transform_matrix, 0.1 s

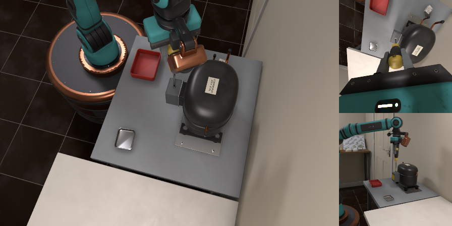R 643 -128 309, 0 0 -100, 53 85 0, 31. Camera 876 -419 864, -24 27 -93, 79 61 -3
matrix: -0.848 0.530 0.004 0.643 0.530 0.848 0.001 -0.128 -0.003 0.003 -1.000 0.309; gripper: 0.031

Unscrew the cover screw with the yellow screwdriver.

matrix: -0.997 -0.079 0.010 0.642 -0.079 0.997 0.001 -0.129 -0.011 0.000 -1.000 0.306; gripper: 0.022
